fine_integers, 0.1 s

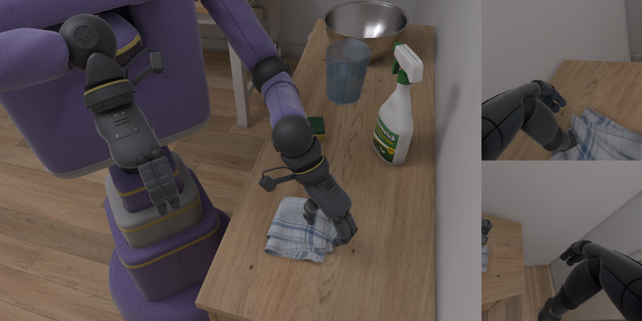R 504 0 1093, 0 0 -100, 100 0 0, 83, tips 17 -11 104, 26 92 107, 7 92 107. L 569 261 867, -6 -1 -100, -92 -38 6, 46, tips 17 -9 106, 26 -71 106, 7 -71 106. Camera 913 -23 1492, -67 25 -70, 44 89 -9
50374,-38,109329,22224,22199,12,8260,1667,-1083,10422,2632,9175,10657,718,9175,10656,56872,26056,86724,25735,-17223,-748,4645,1672,-914,10573,2632,-7118,10637,718,-7118,10637

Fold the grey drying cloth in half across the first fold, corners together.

50389,-41,109322,22225,22197,3,8260,1666,-1081,10422,2632,9174,10657,718,9174,10657,56891,26045,85870,25719,-17264,-757,4640,1687,-931,10583,2632,-7139,10640,718,-7076,10652
